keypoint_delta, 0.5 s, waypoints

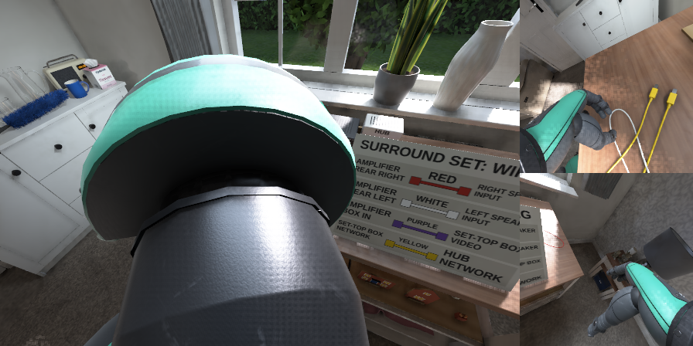R 502 262 -33, 0 100 0, 99 0 17, 96, tips 15 -12 123, 21 106 124, 4 106 125, -13 107 122, -28 104 102. L -178 511 555, 14 99 7, 99 -13 -9, 30, tips 15 -25 124, 23 -69 125, 6 -69 125, -10 -41 66, -21 -39 59. Base. Head 80 46. Camera 591, -5 72 69, 100 7 0

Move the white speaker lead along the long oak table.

R501500500498499499498500500 L470494479462509500471495500t500500500m500501500r500500500l500500499 B500500500
